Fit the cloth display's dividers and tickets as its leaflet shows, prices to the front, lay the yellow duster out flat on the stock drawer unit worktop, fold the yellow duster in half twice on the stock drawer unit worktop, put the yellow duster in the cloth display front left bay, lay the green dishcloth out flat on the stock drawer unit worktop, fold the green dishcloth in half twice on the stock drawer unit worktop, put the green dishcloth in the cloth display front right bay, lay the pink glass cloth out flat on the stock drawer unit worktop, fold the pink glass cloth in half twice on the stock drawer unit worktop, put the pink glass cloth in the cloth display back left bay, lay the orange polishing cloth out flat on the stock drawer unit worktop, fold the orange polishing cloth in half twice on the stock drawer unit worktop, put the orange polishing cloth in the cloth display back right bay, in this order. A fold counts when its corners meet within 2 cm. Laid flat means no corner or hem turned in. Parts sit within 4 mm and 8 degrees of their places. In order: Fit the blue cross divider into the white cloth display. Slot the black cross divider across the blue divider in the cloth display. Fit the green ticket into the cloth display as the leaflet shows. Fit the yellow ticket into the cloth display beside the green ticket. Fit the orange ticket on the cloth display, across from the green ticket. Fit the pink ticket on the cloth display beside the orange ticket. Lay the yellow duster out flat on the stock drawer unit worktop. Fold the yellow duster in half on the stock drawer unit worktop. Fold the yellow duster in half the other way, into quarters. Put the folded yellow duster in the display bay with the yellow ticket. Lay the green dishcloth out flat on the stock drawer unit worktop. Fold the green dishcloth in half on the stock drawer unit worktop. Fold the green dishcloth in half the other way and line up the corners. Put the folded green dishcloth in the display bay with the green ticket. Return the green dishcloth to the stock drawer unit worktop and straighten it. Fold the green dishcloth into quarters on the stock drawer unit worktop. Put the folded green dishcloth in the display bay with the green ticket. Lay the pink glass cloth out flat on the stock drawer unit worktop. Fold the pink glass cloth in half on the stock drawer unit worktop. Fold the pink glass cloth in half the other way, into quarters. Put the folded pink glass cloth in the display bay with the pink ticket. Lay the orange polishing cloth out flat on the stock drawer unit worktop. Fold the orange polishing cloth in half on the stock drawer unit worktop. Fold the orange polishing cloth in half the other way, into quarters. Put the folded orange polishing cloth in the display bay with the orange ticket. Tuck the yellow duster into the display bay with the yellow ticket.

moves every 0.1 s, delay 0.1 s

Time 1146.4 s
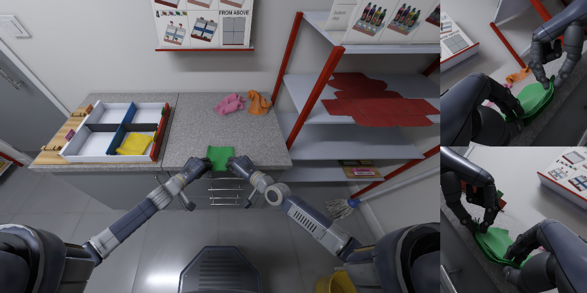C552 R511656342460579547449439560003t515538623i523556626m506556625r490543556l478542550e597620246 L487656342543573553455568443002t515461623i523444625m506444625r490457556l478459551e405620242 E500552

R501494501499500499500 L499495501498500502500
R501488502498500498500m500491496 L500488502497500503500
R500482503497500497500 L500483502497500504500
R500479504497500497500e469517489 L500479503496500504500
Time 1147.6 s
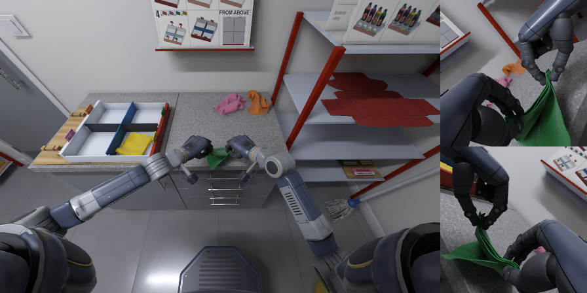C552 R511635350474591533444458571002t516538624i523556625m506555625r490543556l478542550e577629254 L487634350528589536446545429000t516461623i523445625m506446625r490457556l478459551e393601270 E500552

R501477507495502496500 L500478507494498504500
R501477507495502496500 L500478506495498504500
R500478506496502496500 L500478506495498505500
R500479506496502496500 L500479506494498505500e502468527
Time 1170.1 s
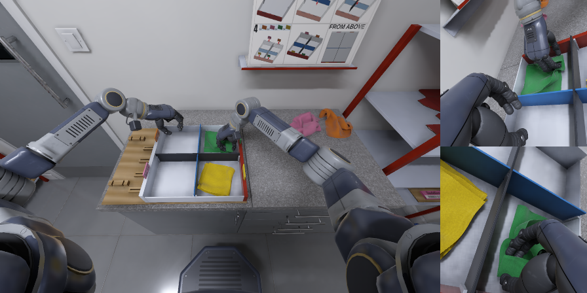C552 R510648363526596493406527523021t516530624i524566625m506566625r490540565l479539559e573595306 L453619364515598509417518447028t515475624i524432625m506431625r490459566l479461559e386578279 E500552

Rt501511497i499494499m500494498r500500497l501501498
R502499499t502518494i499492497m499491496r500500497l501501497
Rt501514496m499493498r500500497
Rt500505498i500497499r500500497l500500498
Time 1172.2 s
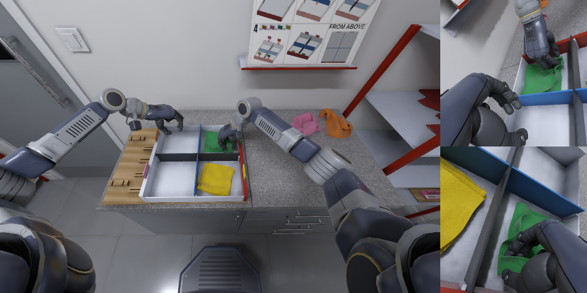C552 R511648364525597494406526523011t515535624i524560625m506561625r490540566l479539559e574596305 L453619364515598509417518447028t515475624i524432625m506431625r490459566l479461559e386578279 E500552

R499500499t500504500i500495500m500496500
R499500499t500504500i500495500m500496500
Rt500504500i500495500m500496500
R500500499t500504500i500495500m500496500
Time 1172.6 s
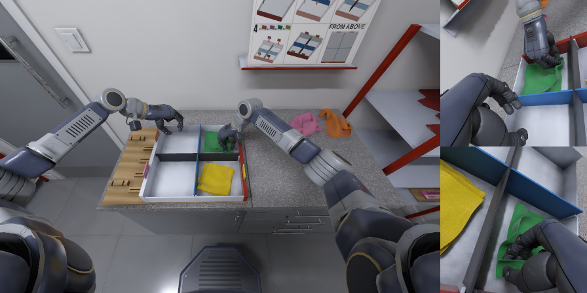C552 R510649364523597494406524523002t515539624i524554626m506556625r490540566l479539559e574597305 L453619364515598509417518447028t515475624i524432625m506431625r490459566l479461559e386578279 E500552

Rt500504500i500495499m500495500
Rt500505500i500494499m500495500
Rt500507500m500494500
Rt500503499m500493499
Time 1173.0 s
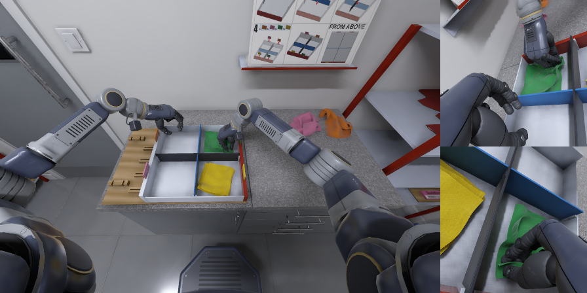C552 R510649364523597494406524523000t515539626i525551626m507553626r490540566l479539559e574597305 L453619364515598509417518447028t515475624i524432625m506431625r490459566l479461559e386578279 E500552

Rt501512496i497494498m499494497r500500499l500500499
Rt502522493i496490496m498488494r500500497l500500497
Rt503529490i496488495m498486493l501500497
Ri496488495r500500497
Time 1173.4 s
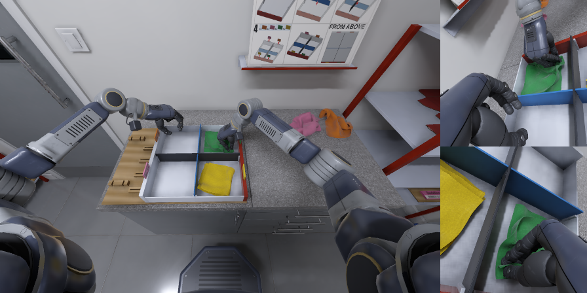C552 R510649364523597494406524523000t513540626i525549625m506552627r490540563l479539557e574597305 L453619364515598509417518447028t515475624i524432625m506431625r490459566l479461559e386578280 E500552

Rr500500497l501501498
Rr500500497l500500498
R500498499r500500497l500500498
R500497499500500502500r500500497l500500498
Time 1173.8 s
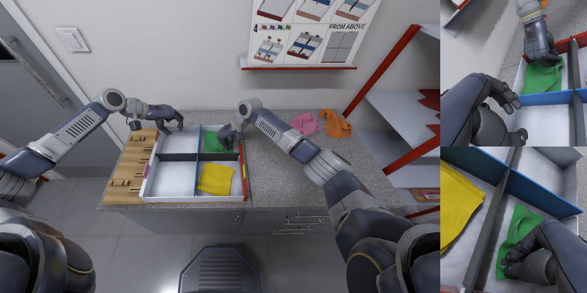C552 R510649364523597494406524523000t513541626i523548625m506551628r490540560l479540555e574596305 L453619364515598509417518447028t515475624i524432625m506431625r490459566l479461559e386578280 E500552

R499495499501501503500l500501498
R498493500501501504500r500501498l500501498
R497491500501502505500l500501498
R496491500502503505500
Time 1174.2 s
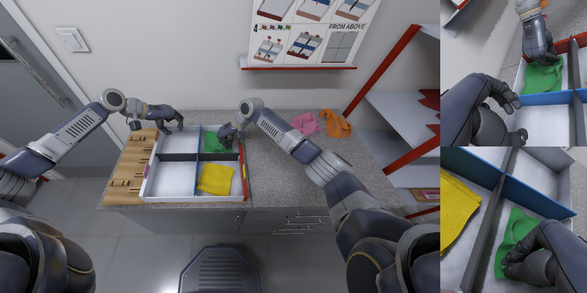C552 R509646364517598495405518525000t513541626i523548625m506551627r491541558l479541552e575597304 L453619364515598509417518447028t515475624i524432625m506431625r490459566l479461559e386578279 E500552

R496492499502503504500r499501499l500501499
R496492499501503504500
R496493500501503504500r499501499
R496493500502504505500r500502499
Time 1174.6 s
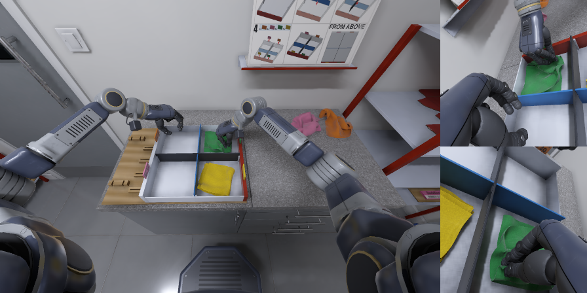C552 R507643364512599496405513529000t513541626i523548625m506551627r490541557l478542551e576598303 L453619364515598509417518447028t515475624i524432625m506431625r490459566l479461559e386578280 E500552

R497494500501503504500
R498495499501502503500
hold
R500499499
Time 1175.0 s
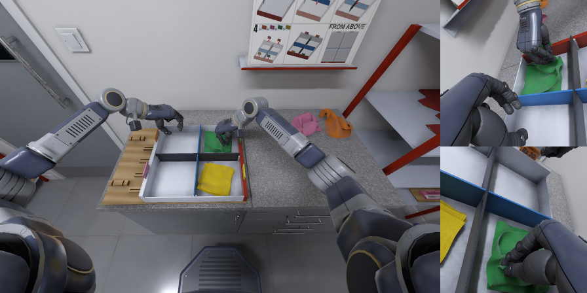C552 R505641365506600498406507533000t513541626i523548625m506551627r490543556l478542551e577600302 L453619364515598509417518447028t515475624i524432625m506431625r490459566l479461559e386578280 E500552

hold
hold
R501499499500501500500
R499497499500502501500
R497495500501504502500
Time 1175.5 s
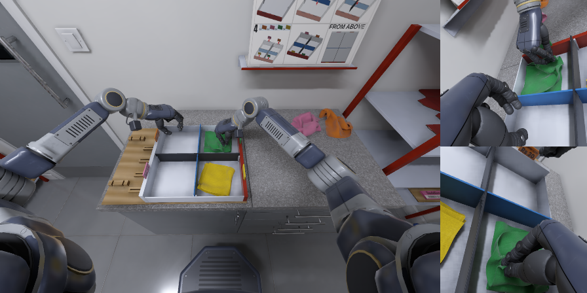C552 R505641365506600497406507535000t513541626i523548625m506551627r490543556l478542551e577600302 L453619364515598509417518447028t515475624i524432625m506431625r490459566l479461559e386578279 E500552

R495493501501506502500
R493491501501507503500e501497501
R492490502502508503500e501497501
R493490502502508503500
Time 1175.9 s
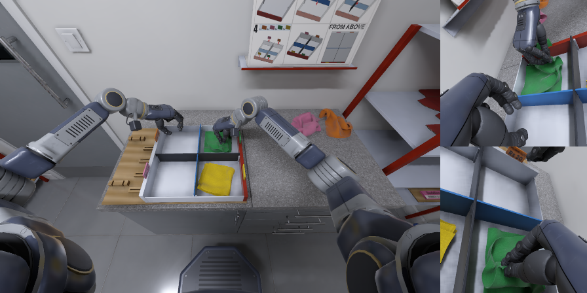C552 R502638366502600498410503543000t513541626i523548625m506551627r490543556l478542551e577600302 L453619364515598509417518447028t515475624i524432625m506431625r490459566l479461559e386578279 E500552

R493493503502508502500
R492495504501509502500
R491497506501510502500
R492498507502511502500
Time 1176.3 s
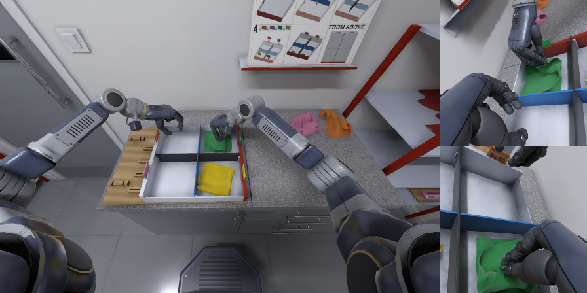C552 R498635368499600500416499555000t513541626i523548625m506551628r490543556l478542551e576600302 L453619364515598509417518447028t515475624i524432625m506431625r490459566l479461559e386578280 E500552

R492498507502511501500
R491498506501510501500
R491499507501510502500
R492499507502511502500
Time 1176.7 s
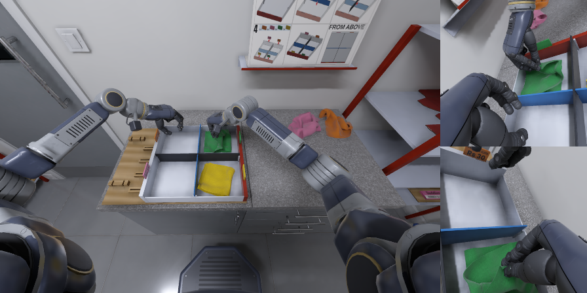C552 R494635371497600502426496567000t513541626i523548625m506551628r490543556l478542551e573600303 L453619364515598509417518447028t515475624i524432625m506431625r490459566l479461559e386578280 E500552

R493501507502510501500
R493504507502510501500
R494505507501510501500
R494505507501510501500m499486492
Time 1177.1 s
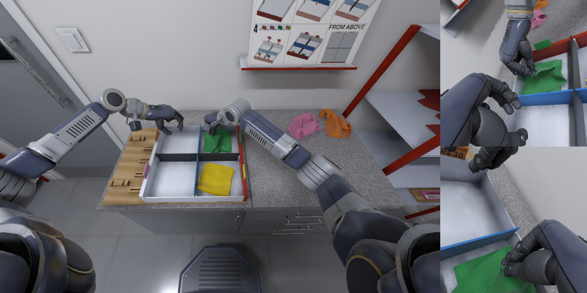C552 R490636376496600505439494579000t513541626i523548625m506551628r490543556l478542551e568601304 L453619364515598509417518447028t515475624i524432625m506431625r490459566l479461559e386578279 E500552

R493505507502510501500
R493505506502509500500
R496504505501508500500
R497502503501506501500
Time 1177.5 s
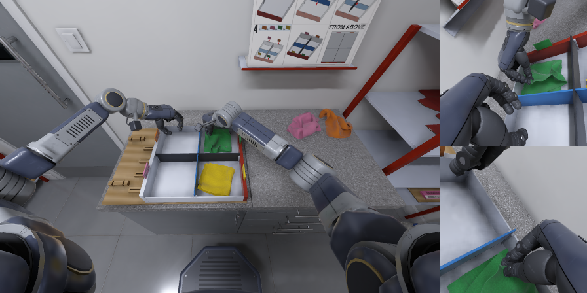C552 R487639379496600507450492586000t514541626i523548625m509551627r490543556l478542551e564601305 L453619364515598509417518447028t515475624i524432625m506431625r490459566l479461559e386578279 E500552

R499501501
hold
hold
hold
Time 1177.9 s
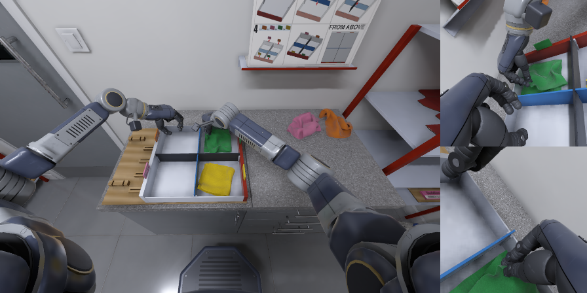C552 R486639380495600508453491588000t514541626i523548625m509551627r490543556l478542551e563601304 L453619364515598509417518447028t515475624i524432625m506431625r490459566l479461559e386578279 E500552

hold
hold
R502499498
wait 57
R500500500
R500500502500501500500
R499500503501502500500
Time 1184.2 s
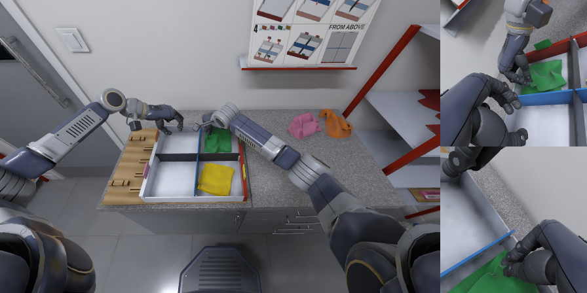C552 R486639380495600508453491588000t514541626i523548625m509551627r490543556l478542551e563601305 L453619364515598509417518447028t515475624i524432625m506431625r490459566l479461559e386578279 E500552

R498501503502502501500
R498501503502502501500e498498502
R499501503502503501500
R498500503
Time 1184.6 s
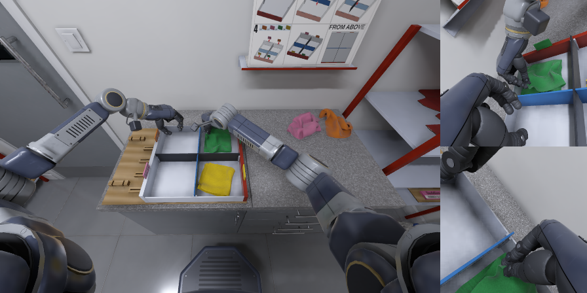C552 R485640382495599510456489589000t514541626i523548625m509551627r490543556l478542551e562601305 L453619364515598509417518447028t515475624i524432625m506431625r490459566l479461559e386578279 E500552

R498501503501502501500
R498501504502502501500
R499502503502502501500
R500503502502502501500
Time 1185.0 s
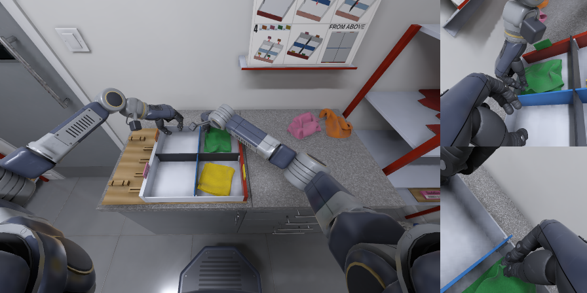C552 R484641384494599513459486590000t514540626i523548625m509551627r490543556l478542551e560601305 L453619364515598509417518447028t515475624i524432625m506431625r490459566l479461559e386578279 E500552

R500503502503502501500
R500504502503502501500
R501504502502502501500
R501504501502501501500
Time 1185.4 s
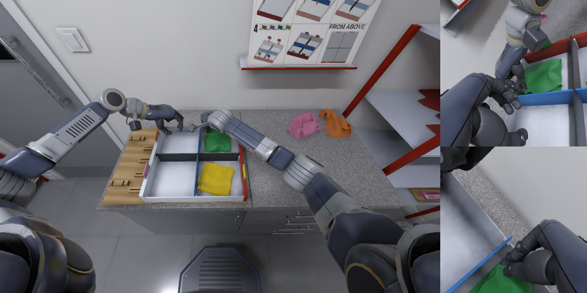C552 R483642385493598516462482591000t514540626i523548625m509551627r490543556l478542551e560602304 L453619364515598509417518447028t515475624i524432625m506431625r490459566l479461559e386578279 E500552

R501504499502501501500
R502505498
R503504498501500500500
R503503498501500500500
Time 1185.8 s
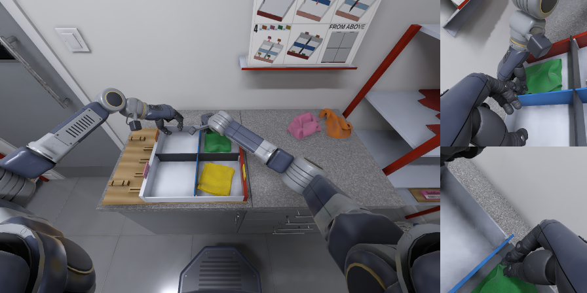C552 R484644386492598518463480591000t514540626i523548625m509551627r490543556l478542551e560603303 L453619364515598509417518447028t515475624i524432625m506431625r490459566l479461559e386578279 E500552

R502502498501500501500
hold
hold
hold
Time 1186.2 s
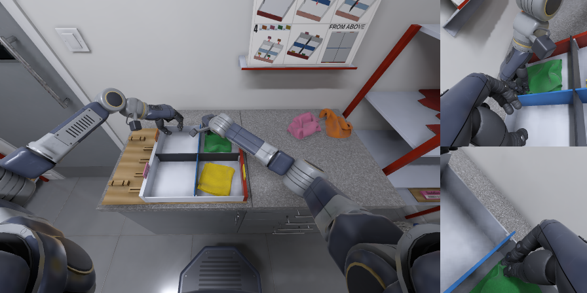C552 R484646385492598519463479590000t514540626i523548625m509550627r490543556l478542551e560605302 L453619364515598509417518447028t515475624i524432625m506431625r490459566l479461559e386578279 E500552

hold
R501499499
hold
R501498499t503525491i497491496m497489493
R501497500t502513495i499499499m498497496r500498503l501498502
R501496500t501503498i501507502m497502498r500499505l500499505
R501496499t502490498i501515501m498512499r500498506l500498505
R501494499t503500498i502510501m498503499
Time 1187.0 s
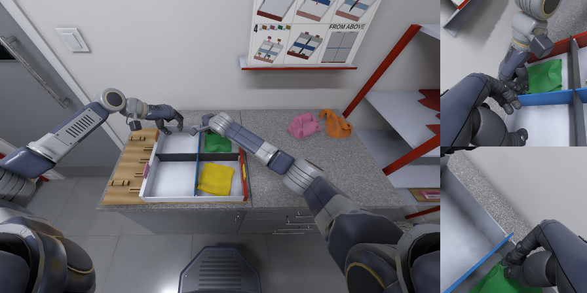C552 R484645386492598519463479590000t514539625i524553626m507555625r490541561l478540555e560604303 L453619364515598509417518447028t515475624i524432625m506431625r490459566l479461559e386578279 E500552

R501493500t502491499i500511499m499509500r500500502l500500502
R501491500t500492500i500509499m500508500r500500502l500500502
R501489500r500500502
R501486500r500500502l500500502
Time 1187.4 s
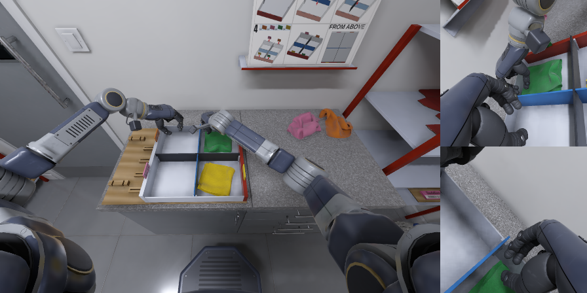C552 R484641386492598519463479590021t515529624i524565625m506565625r490541564l478539558e560603304 L453619364515598509417518447028t515475624i524432625m506431625r490459566l479461559e386578279 E500552

R501482499t500498500r500500502l501500502
R504483498500499500500e505492505
R509488497500497500500i500499500
R514490494500494500500t500501500m500499500 L504500499500499500500t500498500m500501500
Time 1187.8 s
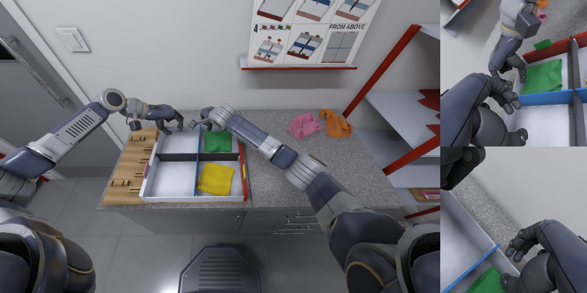C552 R486635386491598519461479590024t515528624i524566625m506566625r490541566l479539560e563601305 L453619364515598509417518447028t515475624i524432625m506431625r490459566l479461559e387578279 E500552

R519489492500491500500 L510502500501496500500t500493499i500503500m500504499r500500499l500500499
R522488492500490500500t500502500 L517503501501494500500t500500501i500499500m500501500r500501500l500500501e502496505
R522487492500490500500t500508498i499497499m500496498r500500499l500500499 L523504502501491499500t500496499i500503499m500502499l500500499e503494508
R522488491500490500500t500501500i500501500m500499500r500499500l500499500 L526505503501490499500t500499500i500503500m500502500r500500501l500500501e505494510
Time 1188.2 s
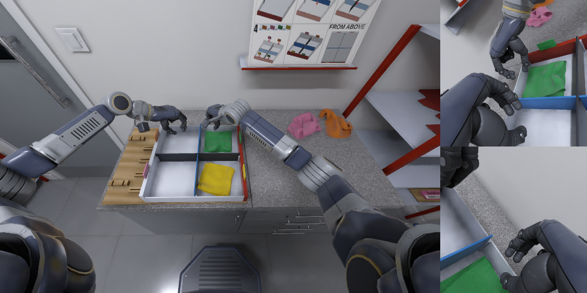C552 R494629383489598518449479583019t515530624i524565625m506565625r490541566l479539560e572601303 L460621365515598511422519440024t515472624i524433625m506434625r490460566l479461559e387576281 E500552

R522491489500490500500t500505499i499498500m500497499r500500499l500500499 L527505503502489499500t500497500m500504500e506493512
R522494487499490500500t500499501i500499501m500499501r500500501l500500501 L527504503502489499500t500498501i500503501m500503501e508491514
R522498485499490500500t500501501i500497501m500497501 L527504503502490498500t500497500i500504500m500504500e510492516
R522499484500490500500t500501501i501496500m500496501 L527504503502490498500t500496500i500505500m500504500
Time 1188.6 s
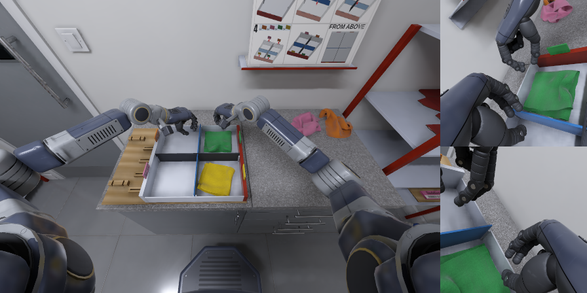C552 R503627378487598516437479574015t515533624i523563626m506562625r490540566l479539560e582602298 L471623367515598516433521429016t515469624i524437625m506438625r490460566l479461560e390573287 E500552

R521500483500490500500t500499500i500499500m500499500 L527505502501489499500i500501500m500501500
R518499486500492500500t500506498i500496499m500497498r500500499l500500499 L525503502501490499500t500493498i499503499m500502499r500500498l500500498
R514500489499494500500t500503500i500496500m500498500r500499500 L518503501501493499500t499500500i500501500m500500501r500500499l500500499
R508499493499496500500t500504499i500497499m500497499r500500499 L510501500501496499500t500495498i500504499m500503499r500500499
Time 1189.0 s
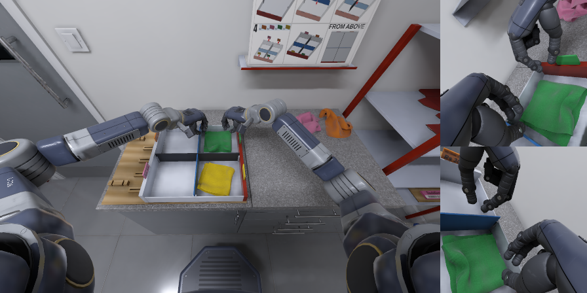C552 R511627372485598514428479566007t515536623i524559625m506558625r490540566l479539559e588604293 L481625369514597519443523421007t515463623i523441625m506440625r490460565l479461559e395575293 E500552

R503499497t501510497i499496498m500495498r500500497l500500498 Lt500501501i501501500m500502500r500500501l500500501
Rt500500501i500499500m500499500r500500501l500500501 Lt500498500i500501500m500502499
R500499499500500500500t500502500i500498500m500499500r500500501l501500500 L500500499t501493498i499503499m500504499r500500498l501500498
R500499499t501507497i499496499m499497499r500501498l500501498 Lt501500500i499500500m500500501r500500501l501500500
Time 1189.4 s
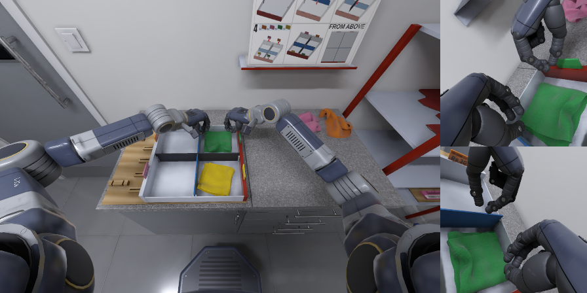C552 R512627372484598514427479565002t515539624i524556625m506556624r490540566l479539559e588604292 L482625369514597519445524420003t515461623i523443625m506443624r490460565l479461559e396576293 E500552

R499500499500498500500t501508497r500500498l500500498 L499498499t500502501m500499501r500500501
R497501498499495499500t500500499i500501500m500501500r500500499 L496497500500499500500t499505502i501498501l500500501e499494500
R495502496499492498500t499488503i501508502m501509502r500500502l500500502 L492495501t499506501i501496501m500496500
R493502495499489497500t499486503i501509502m501510502r500500502l500500502 L489493501499499501500t500505500m500496500
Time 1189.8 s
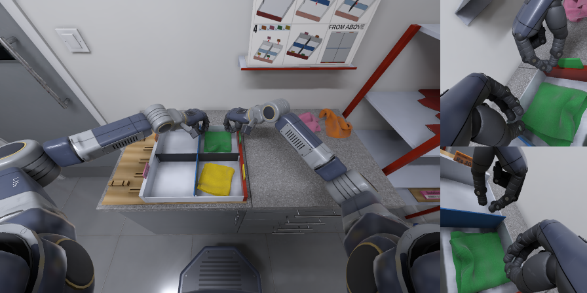C552 R510628371485598512422481560001t516541622i523557624m506557624r490540564l479539558e587603293 L480625369514597520445524420007t515464624i524442625m506442625r490460566l479461559e395575292 E500552

R492503495498487496500t499486502i501510501m500510501r500500502 L488492501t500506500i500494500m500494500
R492503496498487497500t500490501i500507500m500507501 L488492502i500496500
R491503495498487497500i500506500m500506500 L488492502499499500500t500505500i500495500m500495500
R491503495498487496500t500493500i500507500m500507500 L488492501499499501500t500504500
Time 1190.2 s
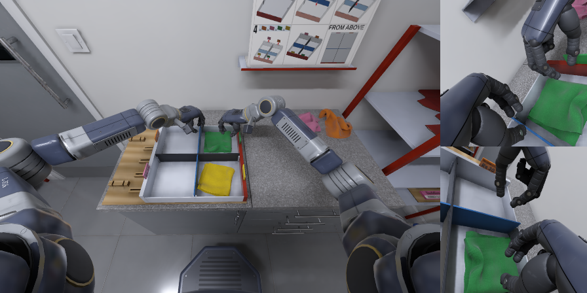C552 R508630369488599507412486546025t515527624i524567625m506567625r490540566l479539559e586601297 L475622370513597519446523419018t515470624i524436625m506436625r490460566l479461559e393572291 E500552

R492502495498487496500t500494500e491489514 L487492501499499501500t500506500i500495500m500495500
R492503495498486497500t500492500i500507500m500507500e491489513 L488492501t500504500
R492506495499487497500 L490493501500499500500
R493510494499488497500t500494500i500506500m500506500 L492495500
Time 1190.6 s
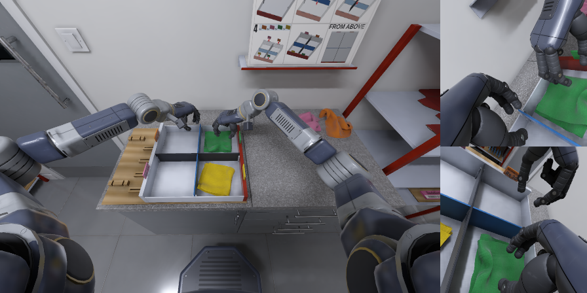C552 R503632367493600502403493525042t515518625i524575626m506576625r490540566l479539559e580595303 L469618371512598517447521418029t515475624i524431625m506431625r490460566l479461559e390569289 E500552

R494514494499489497500t500495500i500505500m500505500 L495497499
R495516494500489498500t500495500i500505500m500505500 L496498499
R495516494500489498500t500494500i500505500m500505500 L496498499
R495515495500489497500i500504500m500504500 L496498499e499495500
